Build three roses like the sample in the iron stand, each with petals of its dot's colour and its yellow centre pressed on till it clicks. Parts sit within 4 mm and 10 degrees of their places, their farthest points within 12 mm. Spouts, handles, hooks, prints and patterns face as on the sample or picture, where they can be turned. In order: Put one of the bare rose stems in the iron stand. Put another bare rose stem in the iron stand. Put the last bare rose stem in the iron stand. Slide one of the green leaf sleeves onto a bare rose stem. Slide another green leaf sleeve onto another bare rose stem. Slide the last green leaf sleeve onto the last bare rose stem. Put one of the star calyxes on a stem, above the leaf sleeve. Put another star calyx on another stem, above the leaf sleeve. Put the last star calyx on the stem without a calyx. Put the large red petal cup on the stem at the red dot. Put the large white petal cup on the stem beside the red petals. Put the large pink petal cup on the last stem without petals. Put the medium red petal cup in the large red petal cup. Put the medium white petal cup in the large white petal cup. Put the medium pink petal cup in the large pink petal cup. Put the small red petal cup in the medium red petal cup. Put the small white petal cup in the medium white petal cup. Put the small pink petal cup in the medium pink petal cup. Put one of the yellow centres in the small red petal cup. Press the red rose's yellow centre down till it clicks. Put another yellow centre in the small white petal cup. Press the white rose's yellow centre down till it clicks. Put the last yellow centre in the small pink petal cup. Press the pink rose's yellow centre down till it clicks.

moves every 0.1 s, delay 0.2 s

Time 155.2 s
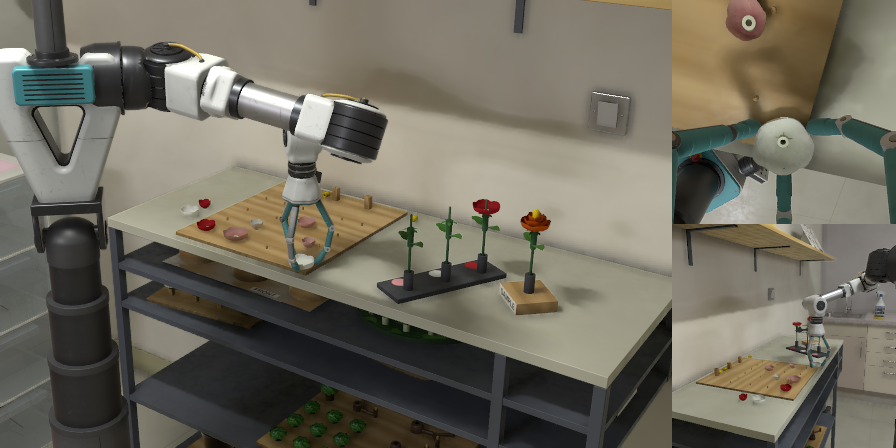C523 R486724735500600500563500422050t500469700i527515700m472516699e510623653

hold
hold
R499493501
R500486500
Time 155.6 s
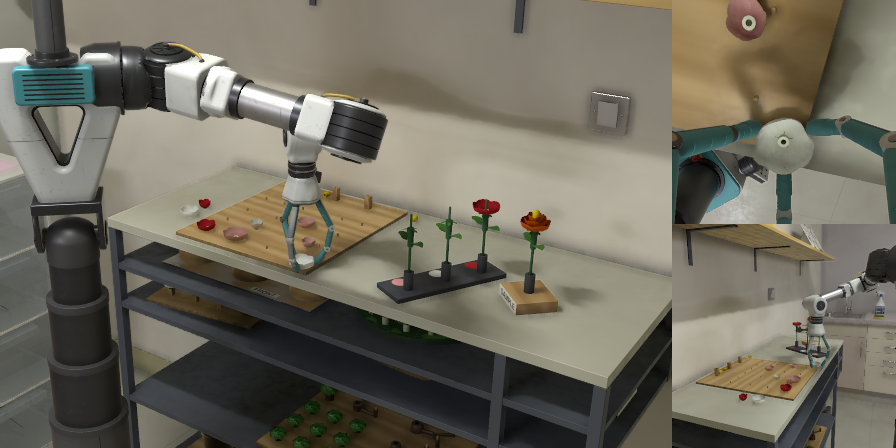C523 R486724735500600500563500422049t500470700i527515700m473516699e510623653

R505478499t500499500
R513473496e494493485
R526465493e490492479
R537459490e487491473
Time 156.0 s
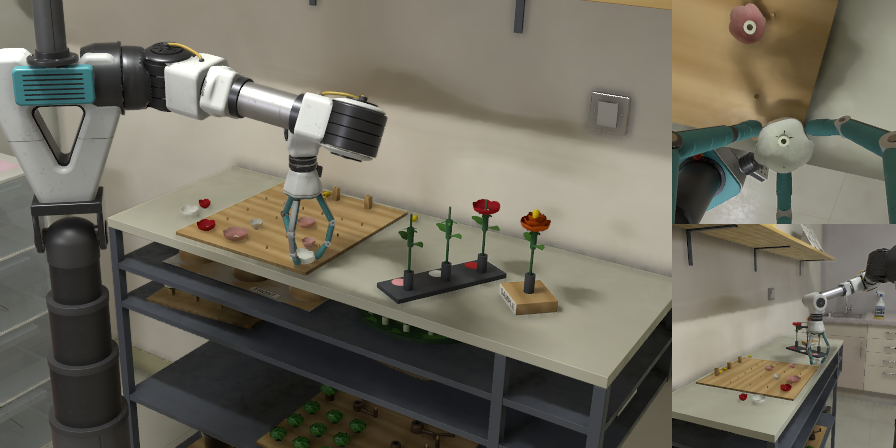C523 R487718734500600500563500422049t500469700i526515700m473516699e509621651

R545454487e486490474
R549453487e488488478
R551453486e490488483
R553455486e493486488
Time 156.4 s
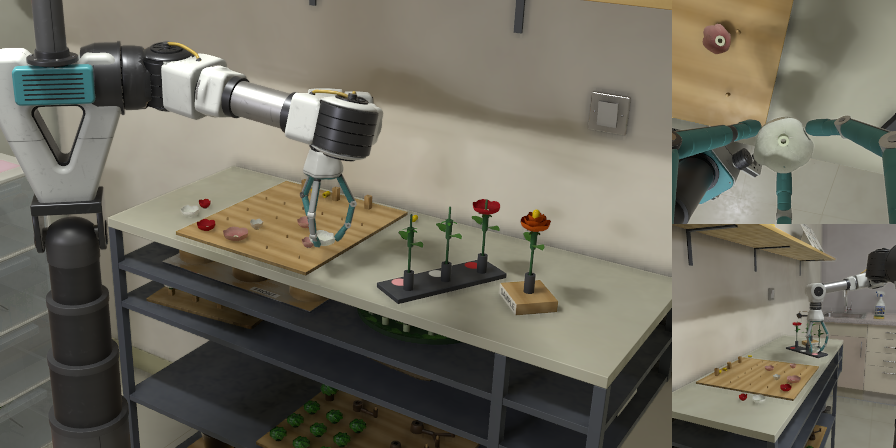C523 R501704731500600500563500422049t500469700i526515700m473516699e504618642

R555457486e496488491
R556459486e498489496
R558463485e501491500
R559466485
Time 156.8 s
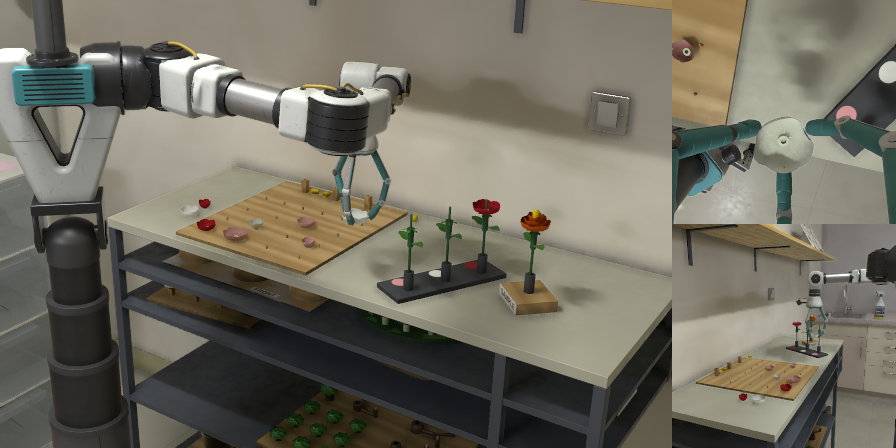C523 R520690726500600500563500422049t500469700i526515700m473516699e502613638

R560472484
R559476485e508493512
R553481486
R544485489
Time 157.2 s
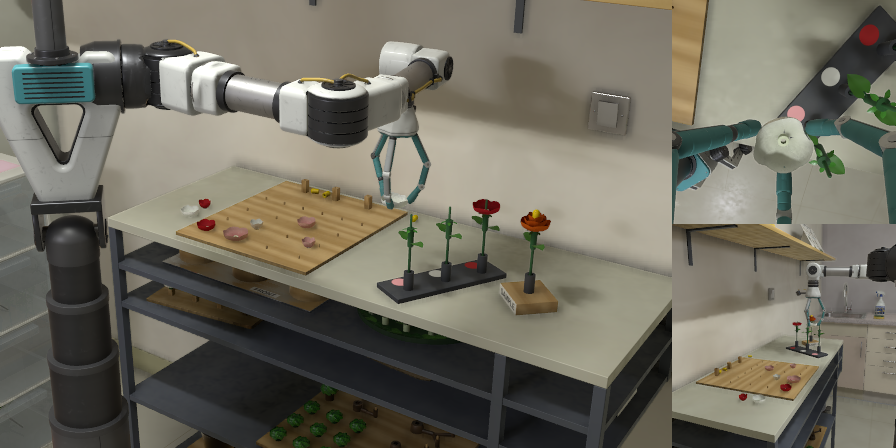C523 R540680721500600500563500422049t500469700i526515700m473516699e503610639

R533488492
R522492495
R512495497
hold
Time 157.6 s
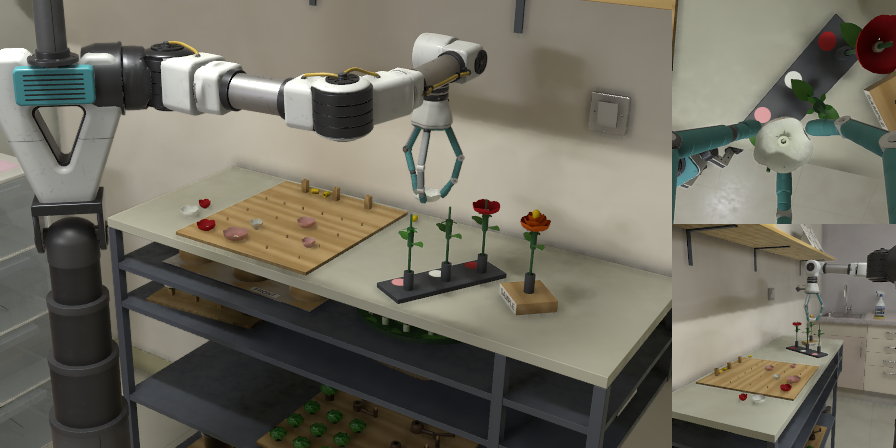C523 R553676717500600500563500422049t500469700i526515700m473516699e504608642

hold
hold
hold
R507501503
R517504505
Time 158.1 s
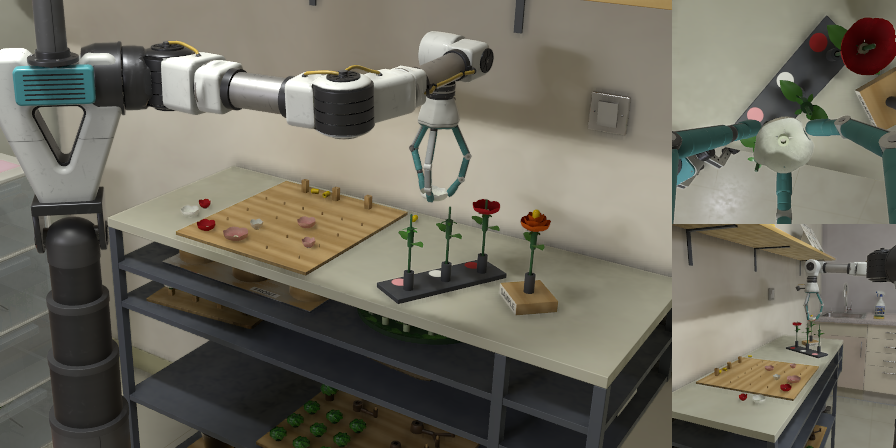C523 R555675717500600500563500422049t500469700i526515700m473516699e504608642

R524507507e513506522
R524508508
R516507506
R507505503
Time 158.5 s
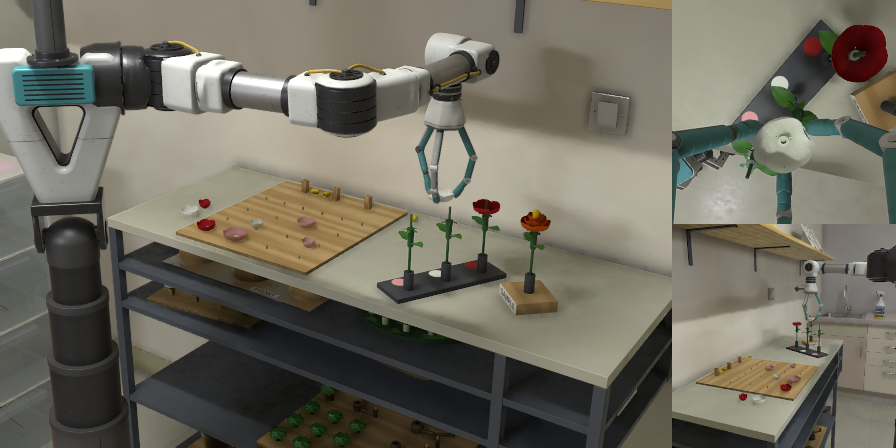C523 R561677718500600500563500422049t500469700i526515700m473516699e507608647

R501504501
R499504500
R498505501
R498507501
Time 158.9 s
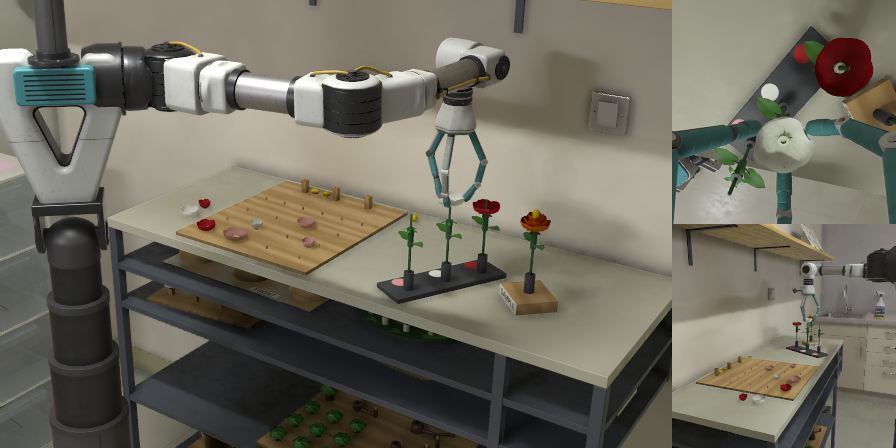C523 R564679719500600500563500422049t500469700i526515700m473516699e508609648

R498510501
R498513500
R498515500
R498515501
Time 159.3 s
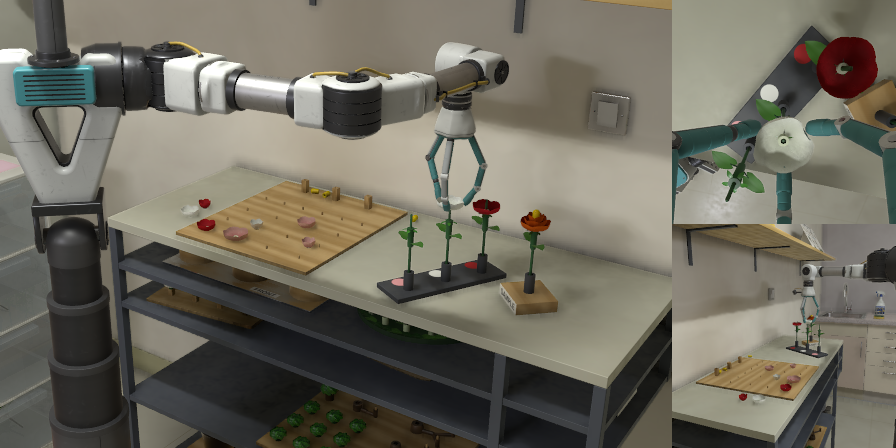C523 R564682719500600500563500422049t500469700i526515700m473516699e508610648

R498510501
hold
hold
hold
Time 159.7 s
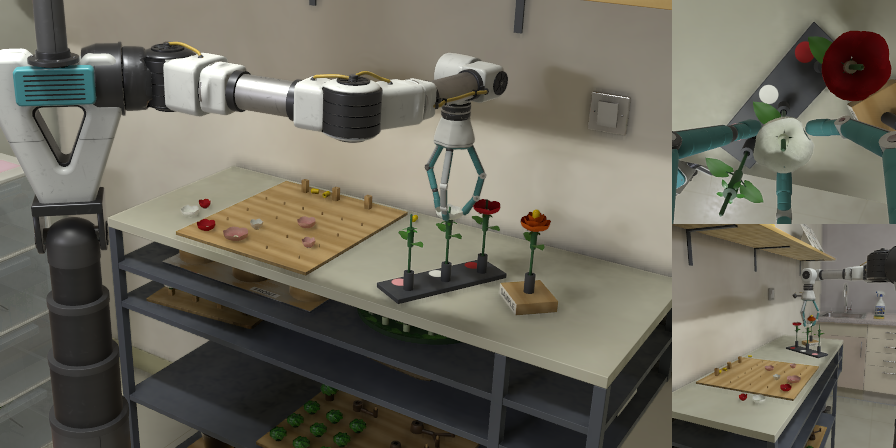C523 R564687719500600500563500422049t500469700i526515700m473516699e508611648

hold
Rt500498500i502501500m498501500
Rt500494500i506503500m494503500
Rt500491500i508505500m492504500
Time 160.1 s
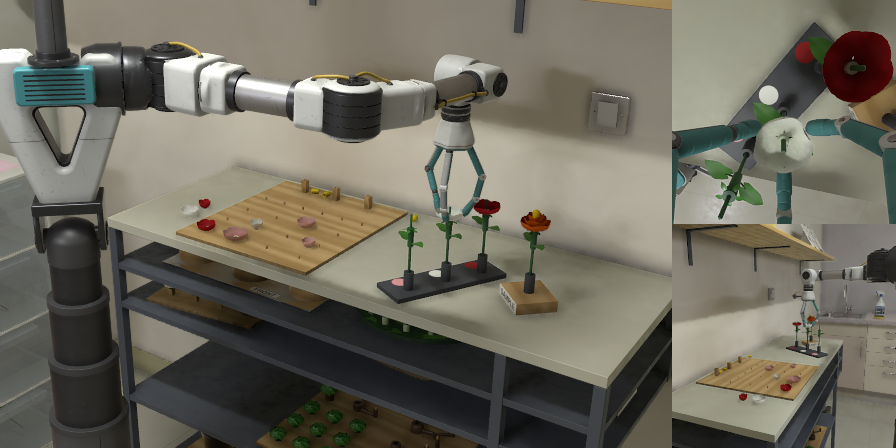C523 R564687719500600500563500422051t500467700i528516700m472516699e508611648

hold
Rm497502500
hold
hold
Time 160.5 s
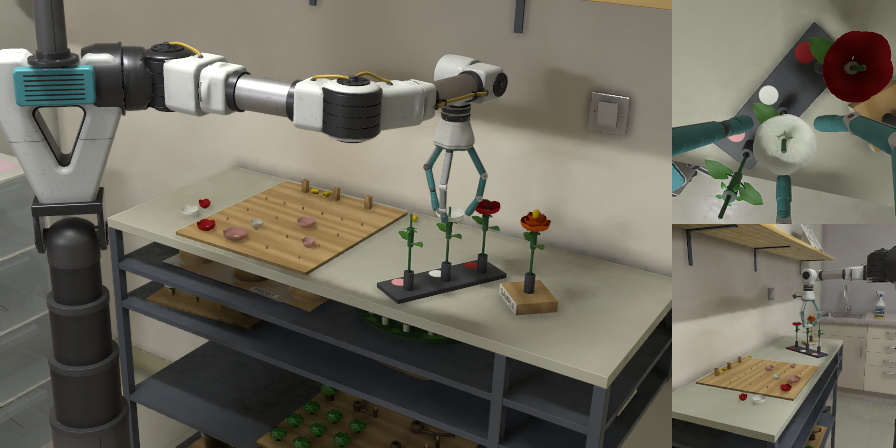C523 R564687719500600500563500422067t500460700i534520700m465520699e508611648

Ri501500500
hold
hold
hold
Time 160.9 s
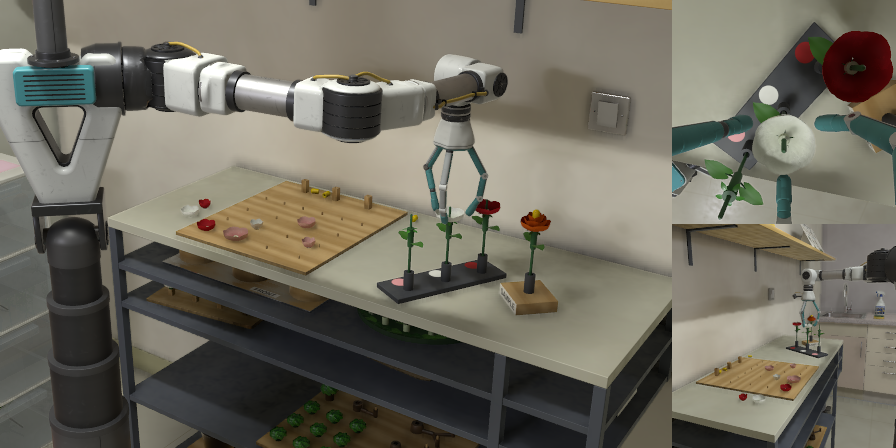C523 R564687719500600500563500422068t500460700i535520700m465520699e508611648

hold
hold
R498493501t500499500i501501500m499501500e502503504
R497486501e502502504
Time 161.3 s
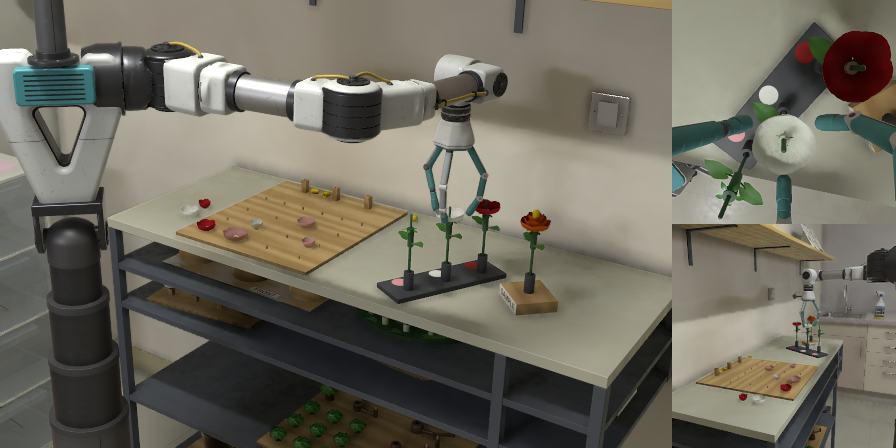C523 R564687719500600500563500422068t500459700i535520700m465520699e508611648

R491480504
R482479508
R465485516
R450493523
